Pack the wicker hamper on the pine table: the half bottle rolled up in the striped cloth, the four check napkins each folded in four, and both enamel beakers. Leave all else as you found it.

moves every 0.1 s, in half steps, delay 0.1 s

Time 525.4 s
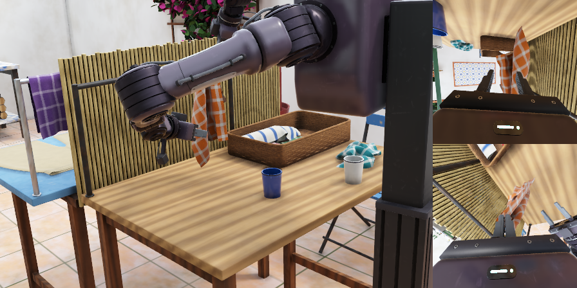C517 R496546627468588536508541409002e585467629 L480594597547534581415492553049e466539471

R504498501492522508500 L511496495494490500500
R502498501490522511500 L511498495494490500500
R502498500490522511500 L513498495494490500500
R504498499492522508500e496500499 L513496495494492500500
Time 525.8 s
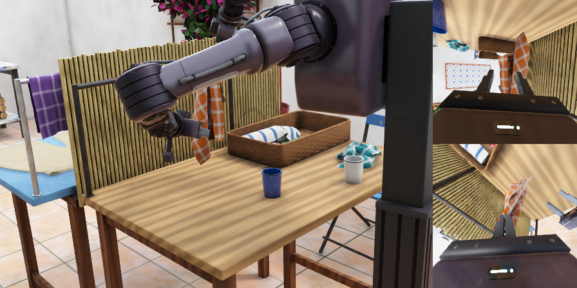C517 R496546627468588536490534407002e585468631 L482594596541538583411495546049e467538467

R504496499492522508500 L511496493494492500500
R502496500492522508500 L513498493494490500500
R502498501492522508500 L513498493494490500500
R504498501492522508500 L511496495494490500500
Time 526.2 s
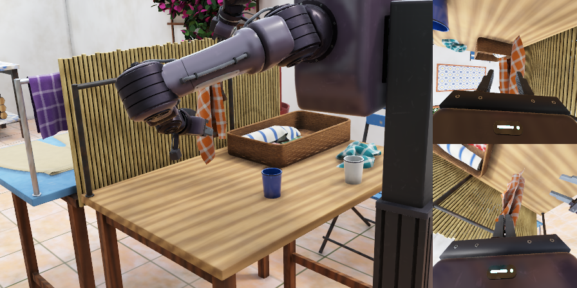C517 R496546627468588535471527408002e584468631 L484593594535542583408498540049e468537465

R504498499492520508500 L511496495494492500500
R504498499494516508500 L511498495494494501500
R504498501495510505500 L507498496496496501500
hold
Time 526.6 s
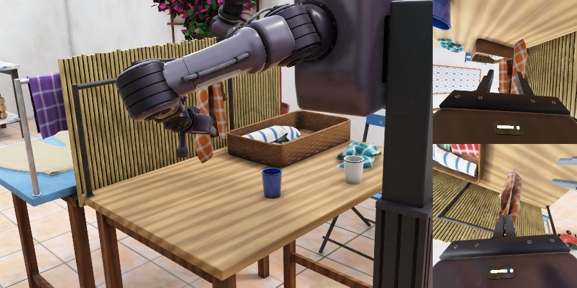C517 R496545627468588535456519412002e584469632 L486593593530546583406500534049e468536463

R502500500 L502498501500498500500
R502500500500502500500
L504498499
hold
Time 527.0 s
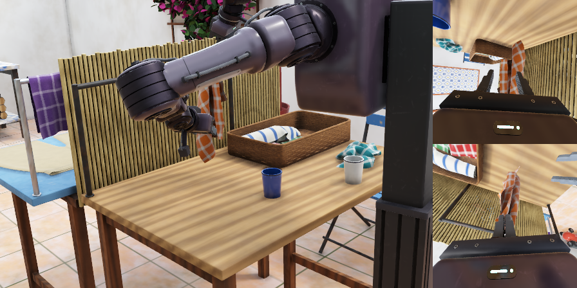C517 R496546627468588535454518413002e584470632 L486593593529547584405500532049e468536463

R504498499
hold
hold
hold
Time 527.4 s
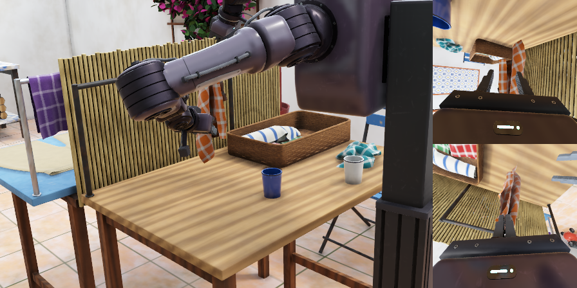C517 R496545627469588535454518413002e584470632 L486593593529547584405500532049e468536462

hold
hold
hold
hold
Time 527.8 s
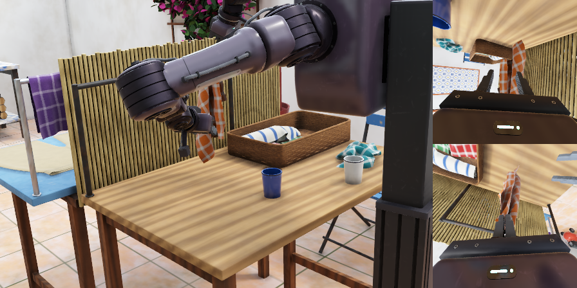C517 R496545627469588535454518413002e584470632 L486593593529547584405500532049e468536462

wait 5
L507500504500496500500
L511500512500490500500
L517502518500482502500
L522502523502476501497
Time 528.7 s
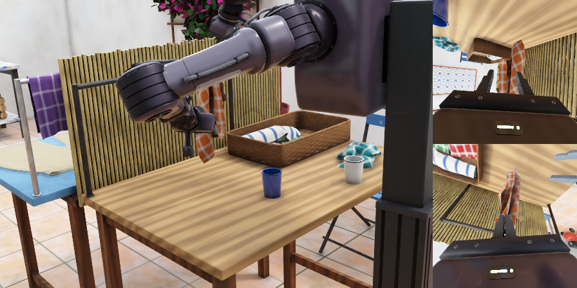C517 R496545627469588535454518413002e584470632 L487593595524547585404500527049e468537463

L527504526502472500500
L525504526502472500500
L523504527502472501500
L525502525502472501497
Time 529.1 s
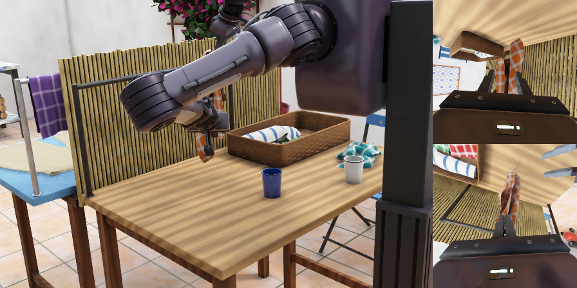C517 R496545627469588535454518413002e584470632 L492594601506545589400500507046e469543467

L525502525502472501500e502536541
L525504525502472501500
L525504525502472501500
L524504523502474500496
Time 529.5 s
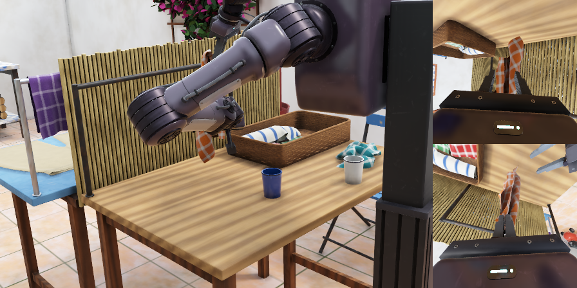C517 R496545627469588535454518413002e584470632 L497595606486544589401499485043e470551475

L524502523502474500500
L522504523502474501500
L515508525502480501500
L505512528502486500500
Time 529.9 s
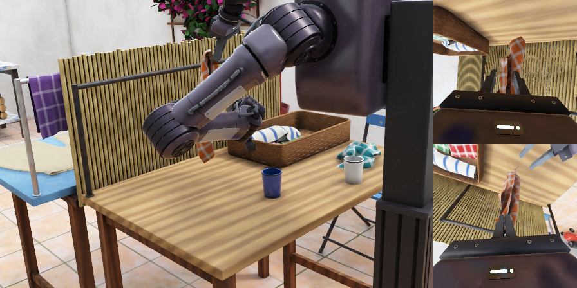C517 R496545627469588535454518413002e584470632 L502597612470543585406500467039e474562487

L495514530500492500500
L490516532
L486516533e504504524
L488514532e504502522
